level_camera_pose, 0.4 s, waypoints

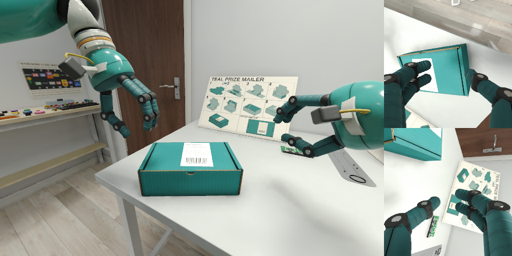R 199 100 277, -23 46 86, -11 -89 45, 22, tips 0 -20 146, 12 19 146, -12 18 146. L -117 98 280, 36 93 -9, -90 37 23, 50, tips 0 34 146, 12 -33 147, -12 -33 146. Base. Head 4 20. Camera 263, 0 34 94, 100 0 0
R550525319477546586489411545022t500500500i500500500m500500500 L471524320536593491410537523050t500500500i500500500m500500500 B500500500 E500500

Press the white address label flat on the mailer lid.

R550525319478545586490411544021 L454520318536593490410537523050m500500501 E499500
